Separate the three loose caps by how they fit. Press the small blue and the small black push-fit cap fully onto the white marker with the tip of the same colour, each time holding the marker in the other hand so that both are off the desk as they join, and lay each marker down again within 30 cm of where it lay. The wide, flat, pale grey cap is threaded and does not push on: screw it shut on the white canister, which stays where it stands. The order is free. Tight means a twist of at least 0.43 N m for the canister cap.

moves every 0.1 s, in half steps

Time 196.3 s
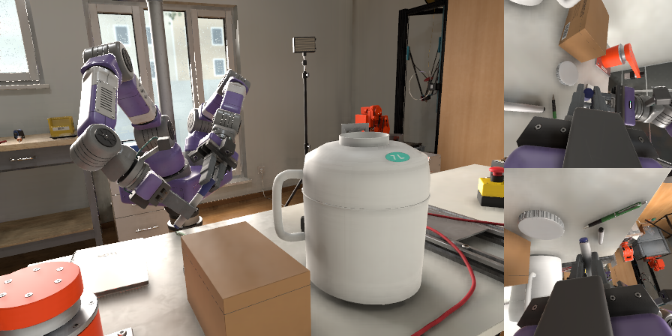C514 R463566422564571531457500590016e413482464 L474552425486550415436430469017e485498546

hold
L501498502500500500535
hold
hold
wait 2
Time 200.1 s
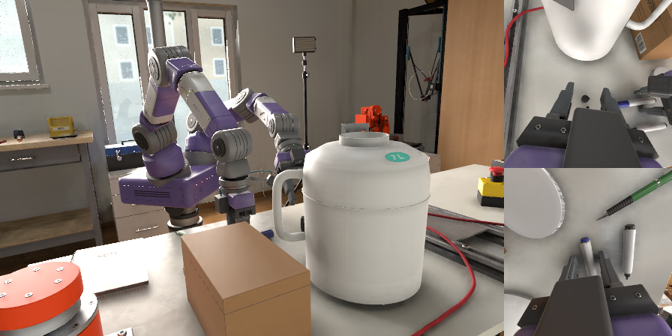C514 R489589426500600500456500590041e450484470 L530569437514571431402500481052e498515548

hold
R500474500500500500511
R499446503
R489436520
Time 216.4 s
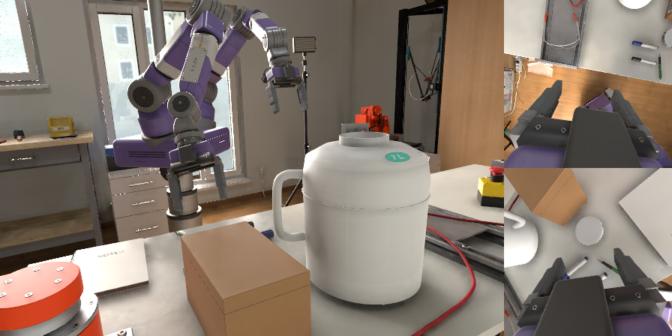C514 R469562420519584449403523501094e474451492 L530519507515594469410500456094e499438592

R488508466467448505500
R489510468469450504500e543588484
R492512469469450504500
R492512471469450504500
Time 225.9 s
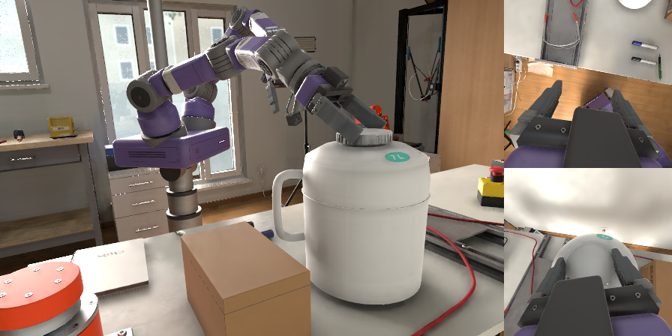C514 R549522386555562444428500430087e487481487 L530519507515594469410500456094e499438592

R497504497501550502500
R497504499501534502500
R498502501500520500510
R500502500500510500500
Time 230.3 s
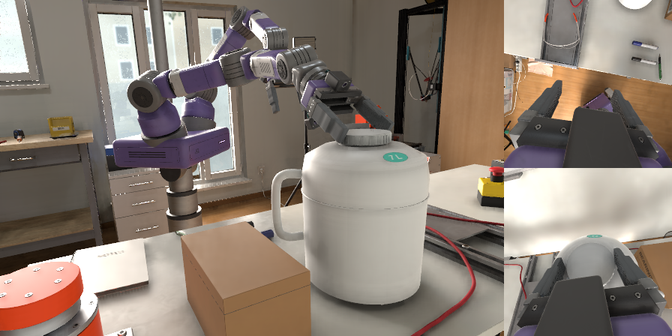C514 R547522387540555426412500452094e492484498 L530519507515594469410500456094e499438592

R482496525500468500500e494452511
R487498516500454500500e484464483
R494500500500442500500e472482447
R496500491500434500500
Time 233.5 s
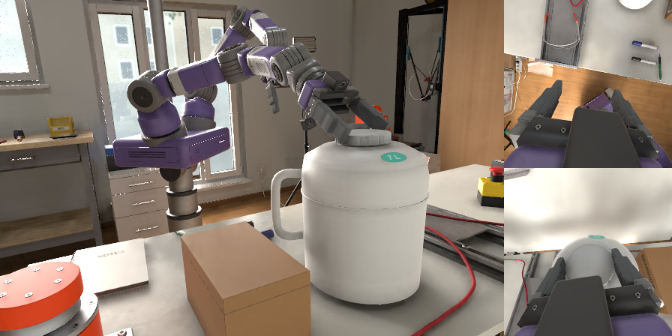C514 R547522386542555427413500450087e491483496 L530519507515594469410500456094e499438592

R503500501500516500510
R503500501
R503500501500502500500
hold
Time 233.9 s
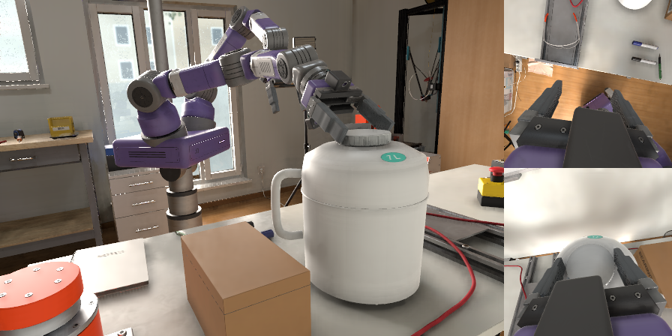C514 R548522386538555425411500455094e492485497 L530519507515594469410500456094e499438592

hold
hold
R495500504500492500500
R489498515500478500500e498464512
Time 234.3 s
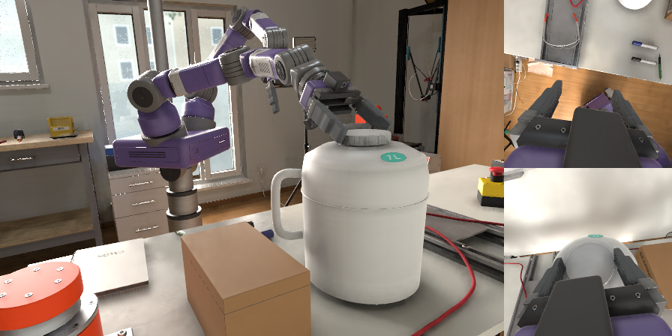C514 R547522387541555427413500451094e492484497 L530519507515594469410500456094e499438592

R484496524500470500500e495456515
R486498519500456500500e486462486
R493500503501442502500e472478449
R497500493500434500500e461496421
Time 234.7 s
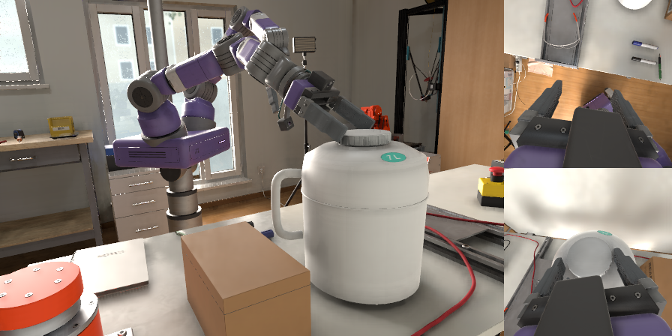C514 R545522390561555443432500427094e489477494 L530519507515594469410500456094e499438592

R497500493500428500500e447514398
R501498493500434500500e439530400
R511500491500454500500
R521504493500468500500
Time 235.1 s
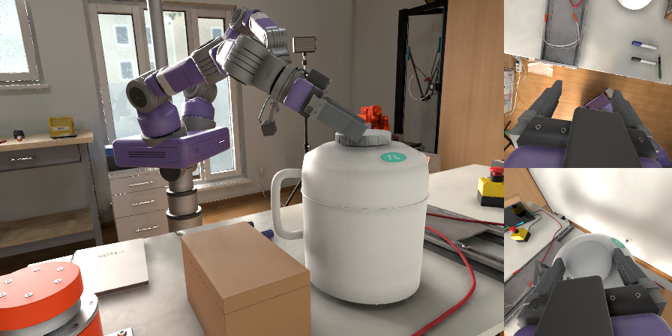C514 R546522388580554475470500405094e478482474 L530519507515594469410500456094e499438592

R520506496500474500500
R509504496500484500500
hold
R501500502
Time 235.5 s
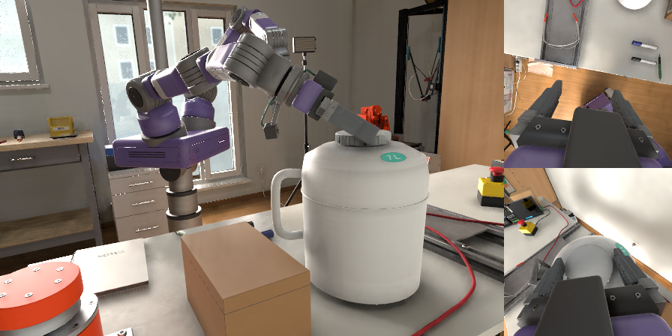C514 R549522388583554485482500402094e469489464 L530519507515594469410500456094e499438592

hold
hold
R499502498500500500481
hold
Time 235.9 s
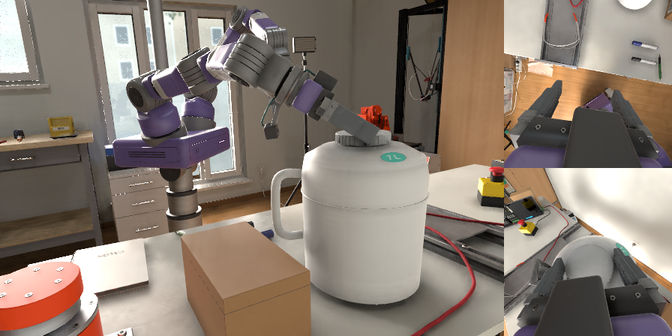C514 R549522388583554485482500402094e469489465 L530519507515594469410500456094e499438592

hold
hold
hold
hold
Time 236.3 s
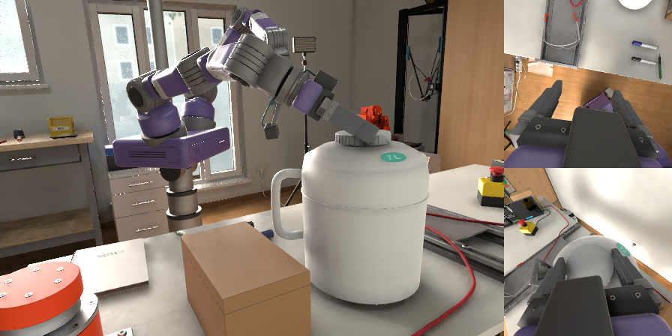C514 R549522388583554485482500402087e469489465 L530519507515594469410500456094e499438592

R499500498500504500500
R499500498500516500500
R500500496500530500500
R500500496500546500500
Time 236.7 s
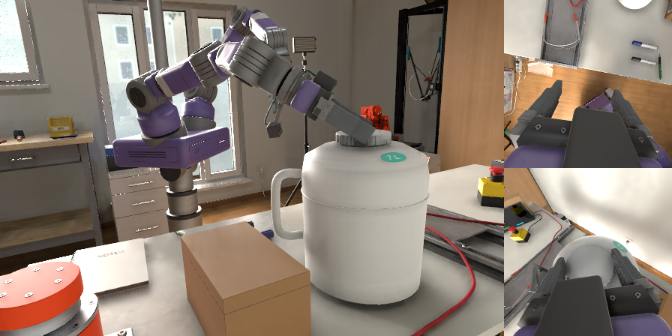C514 R549522387579554472467500406087e476484472 L530519507515594469410500456094e499438592

R498502496500558500500
R497502497501568502500
R497502497501572502500e549502583
R497502499500562500500
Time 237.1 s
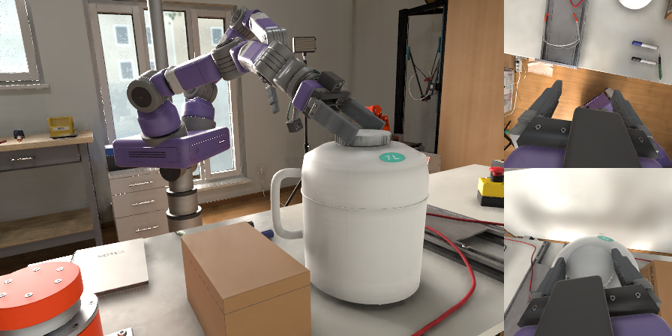C514 R548522386556555437425500434087e488480491 L530519507515594469410500456094e499438592

R497502499500550500500
R500500500500538500500
R503500501500524500510
R503500501500512500500
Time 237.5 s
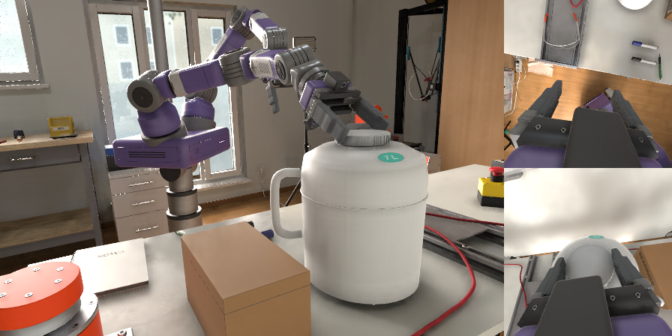C514 R547522386538555426411500454087e492485497 L530519507515594469410500456094e499438592

hold
hold
R500500500500498500500
R493500509500486500500
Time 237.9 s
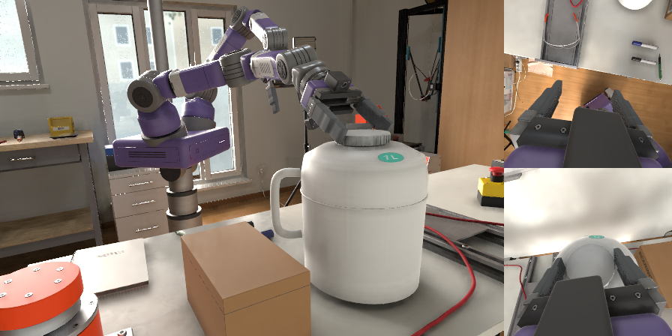C514 R547522386539554426412500453094e492486497 L530519507515594469410500456094e499438592

R487498521500474500500e497458514
R484496524501464502500e493460505
R490500513501450502500e482472473
R495500498500436500500e467486436
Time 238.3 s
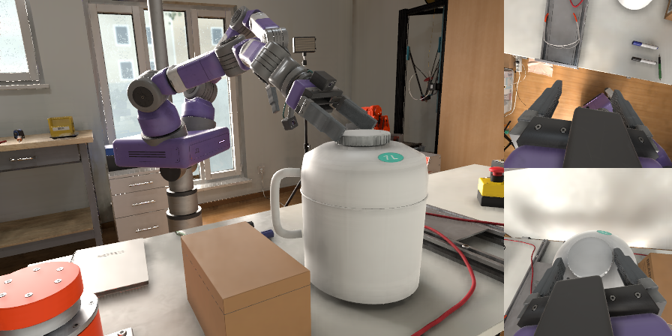C514 R545522390557555439427500432094e490477497 L530519507515594469410500456094e499438592

R496500491500428500500
R499498492500428500500
R508500492500444500500
R517502493500462500500
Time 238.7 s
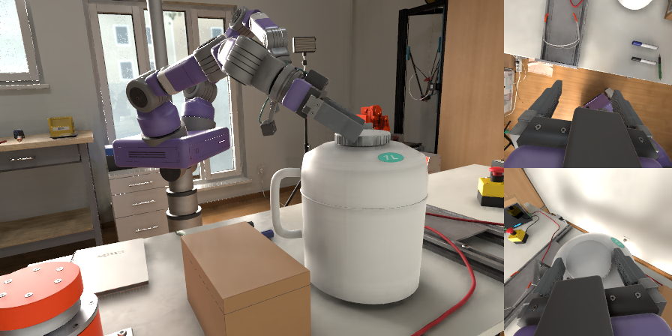C514 R545522388579555472467500406094e479480476 L530519507515594469410500456094e499438592

R524506495500470500500
R516506496500480500500
hold
hold
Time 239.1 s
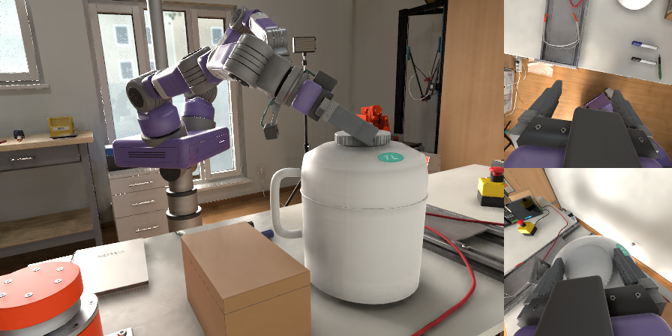C514 R549523387582555484482500402094e470488465 L530519507515594469410500456094e499438592

hold
R502500499500500500481
hold
hold
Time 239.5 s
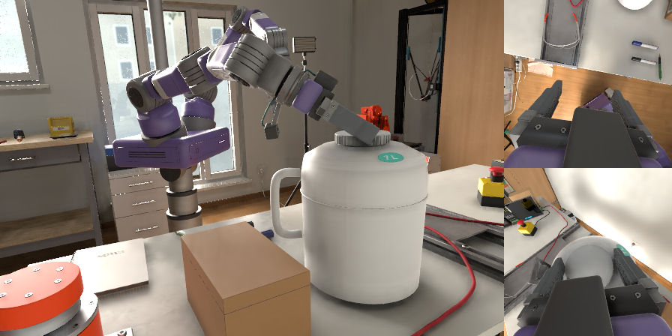C514 R549522387582555484482500402094e470488465 L530519507515594469410500456094e499438592

hold
hold
hold
hold
R499500498500508500500
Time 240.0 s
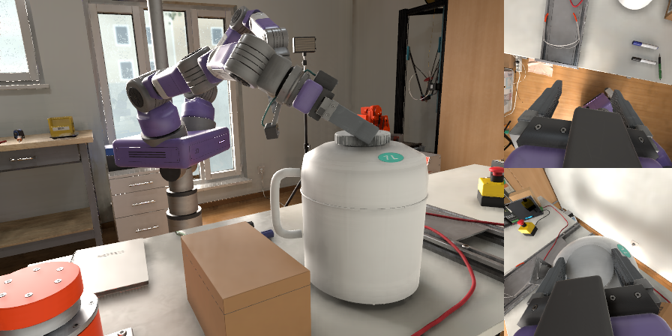C514 R549522388582555485482500402087e470488465 L530519507515594469410500456094e499438592

R498500496500520500500
R500502496500538500500
R498502496500554500500e571468590
R498502496500564500500
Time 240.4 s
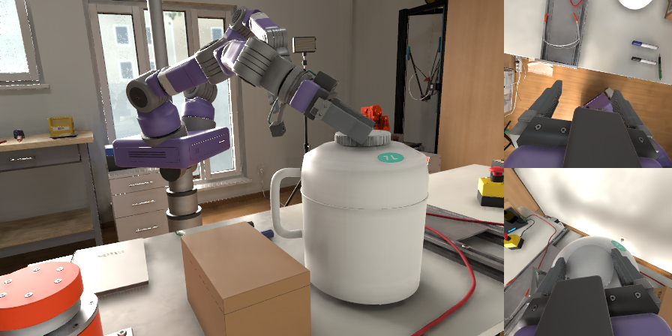C514 R549522387575554463456500410087e482481479 L530519507515594469410500456094e499438592

R497504497503570501500
R497504499503568501500
R498504501500558500500
R501502502500544500500
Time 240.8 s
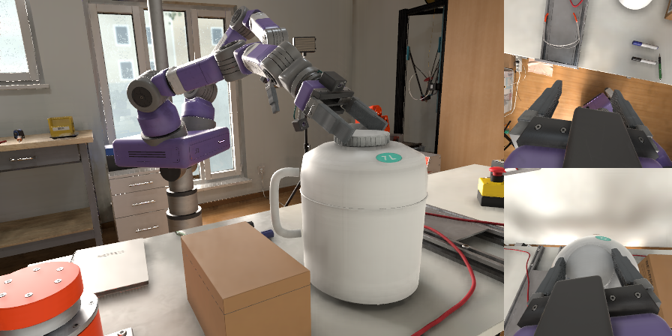C514 R547522386549554432419500442087e491482495 L530519507515594469410500456094e499438592

R503502501500530500500
R505502502500518500510
hold
hold
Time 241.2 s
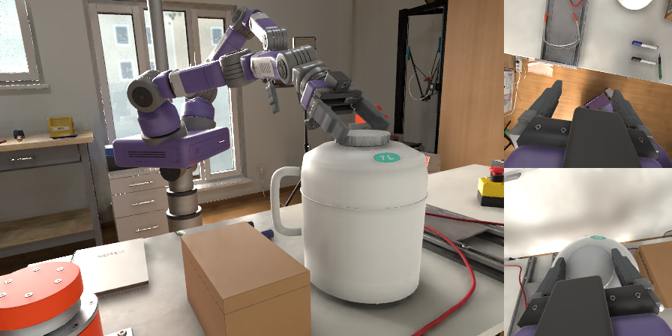C514 R547522386538555425411500455087e492486497 L530519507515594469410500456094e499438592

hold
R500500500
hold
R496498506500494500500
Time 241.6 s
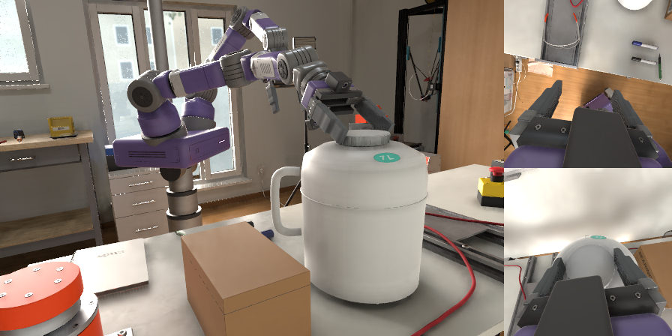C514 R548523386538555425411500455094e492486497 L530519507515594469410500456094e499438592

R489498515502480499500e499468513
R484498524502470499500e496458512
R487498516500456500500e487466490
R493500505500442500500
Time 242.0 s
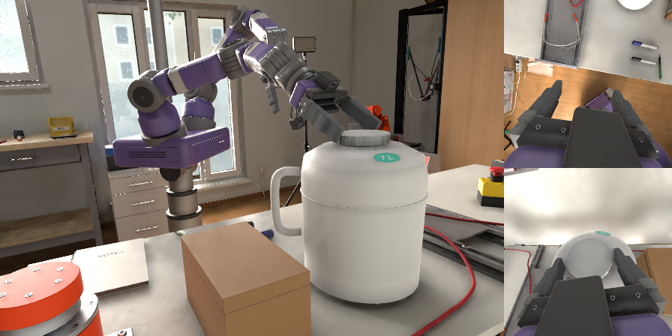C514 R545522390554555436423500436094e491479498 L530519507515594469410500456094e499438592

R495500493500432500500
R496500491498426501500
R501500493498434501500
R512502493500454500500
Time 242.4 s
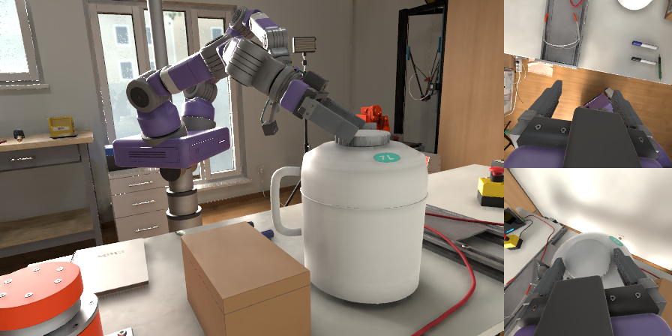C514 R545522389578554469464500407094e481480479 L530519507515594469410500456094e499438592

R521502493500468500500
R522504495500474500500
R510504498
R500504500502496499500
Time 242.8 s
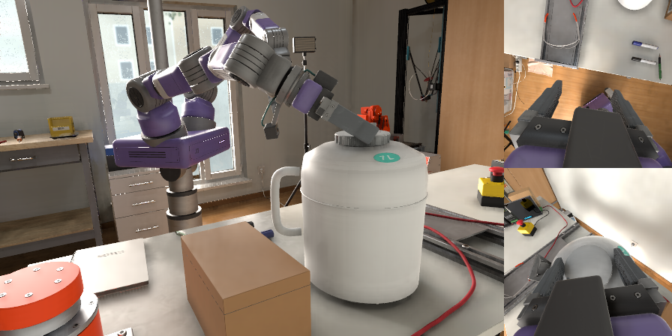C514 R549523387582555484481500402094e470488466 L530519507515594469410500456094e499438592

hold
hold
hold
R499502498500500500481
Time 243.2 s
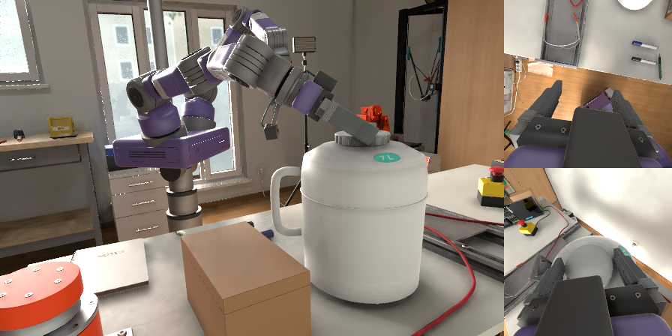C514 R549523388583554485482500402094e470488465 L530519507515594469410500456094e499438592

hold
hold
hold
hold
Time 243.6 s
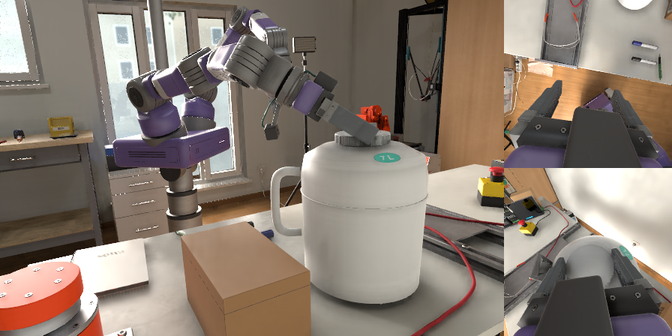C514 R549523388583554485482500402087e470489465 L530519507515594469410500456094e499438592

hold
hold
R500506496500510500500
R500518494500526500500
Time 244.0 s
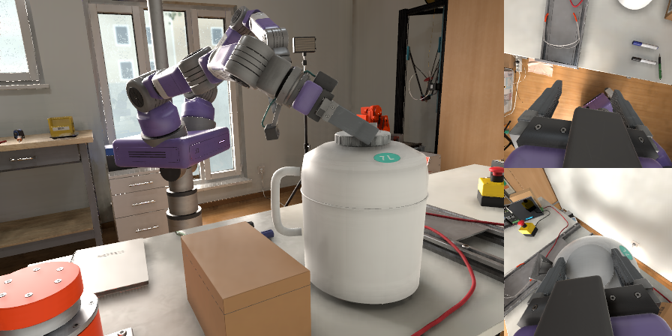C514 R549523388582554483480500402086e471488467 L530519507515594469410500456094e499438592

R500528496501540502500
R498536494501550502500e567486583
R498540494502552504500
R497540497502550506500
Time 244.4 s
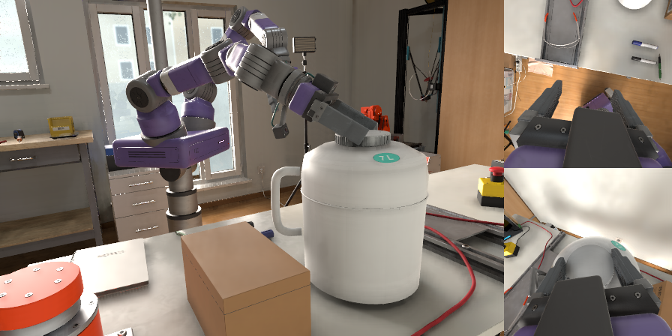C514 R549523387574552457450500413086e484482482 L530519508515594469410500456094e499438592

R497540497505544507500
R498540496505540507500
R498540496505536507500
R498538496504528505500
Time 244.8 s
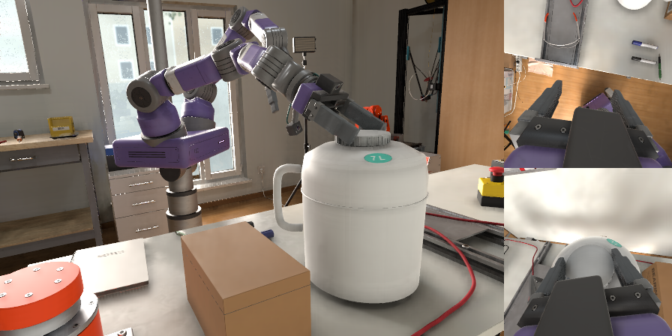C514 R548523387560552439428500430086e489481492 L530519508515594469410500456094e499438592

R498538494506518504500
R498538496506510504500
hold
hold
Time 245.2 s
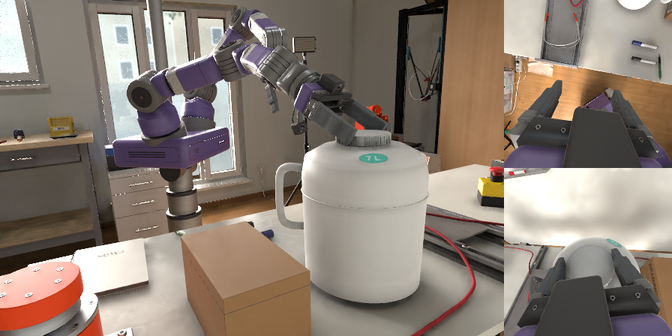C514 R548523387556552435424500435086e490481493 L530519508515594469410500456094e499438592

hold
R497538497506506504500
R497538497506510504500
hold
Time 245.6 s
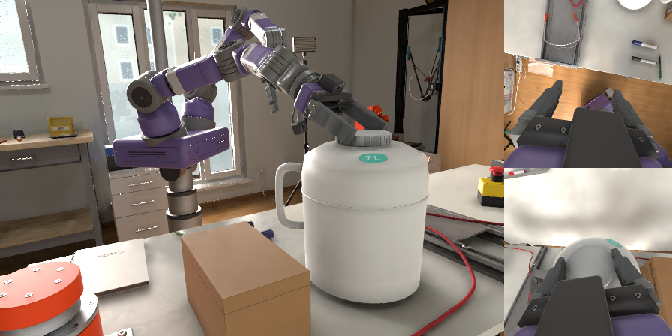C514 R548523387555552434423500436086e490481494 L530519508515594469410500456094e499438592

R497540499506508504500
R497540499506506504500
hold
hold
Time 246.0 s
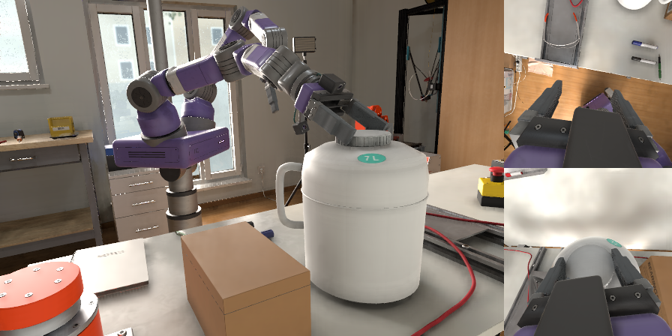C514 R548523387554552434422500437086e490481494 L530519508515594469410500456094e499438592

hold
hold
R497548499
R497556499
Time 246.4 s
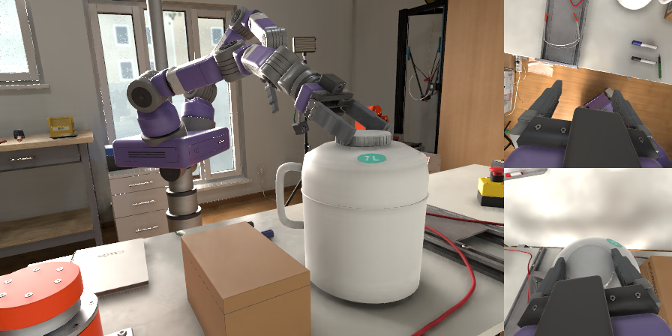C514 R548523387554551433422500437086e490481494 L530519508515594469410500456094e499438592

R497558499507508506500
R497558499509510505500
R497558499509512505500
hold
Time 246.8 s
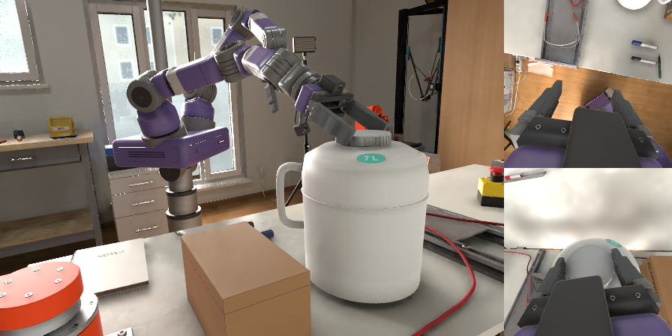C514 R548523387553550431421500439087e491482495 L530519508515594469410500456094e499438592

hold
hold
hold
hold
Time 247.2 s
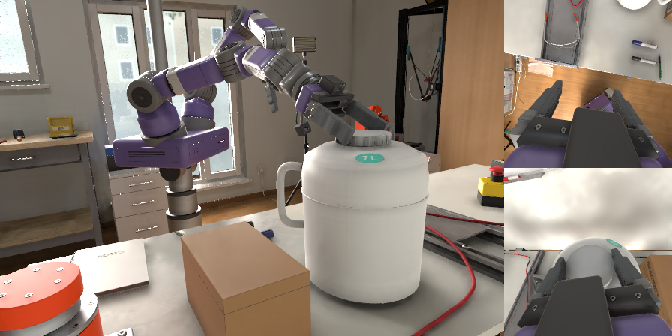C514 R548523387552550431420500440086e491482495 L530519508515594469410500456094e499438592

hold
R497540499e505516496
R497524499509502507500e502508499
R497512499
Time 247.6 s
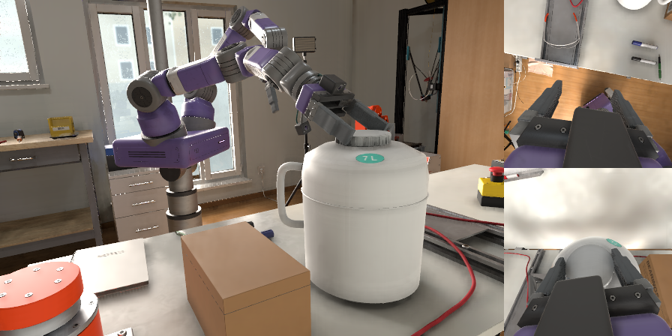C514 R548523387552552432420500440087e491482495 L530519507515594469410500456094e499438592

R497504499506498504500
R497502499503492503500
R499502498503484503500
R500502500503472503500
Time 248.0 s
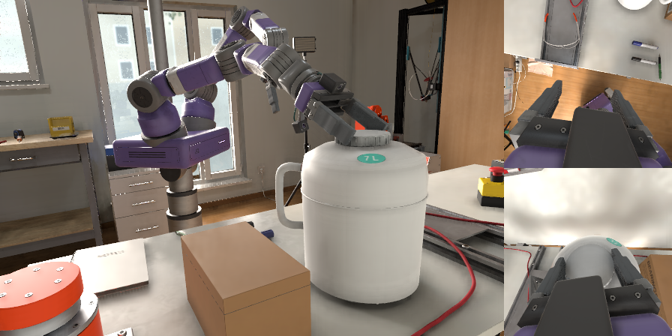C514 R548523386554554436424500436086e490481493 L530519507515594469410500456094e499438592

R501500502501464502500
R502502504501460502500
R503502503501456502500
R501500502500460500500
